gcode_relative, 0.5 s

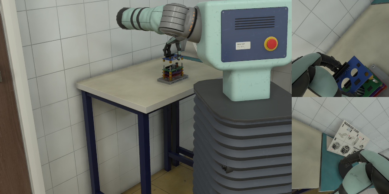R 466 -116 342, 0 0 -100, 100 0 0, 81, tips 13 -10 103, 18 89 104, 3 90 105. L 496 154 116, 0 0 -100, -80 -60 0, 53, tips 13 -7 105, 20 -72 106, 5 -72 105. Base. Camera -1173 511 563, 93 -12 -36, -14 -99 -3

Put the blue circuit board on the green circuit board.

T2 G91 G1 X-0.9 Y1.1 Z-17.5 A-1.1 B0.6 C-0.3 S38.4
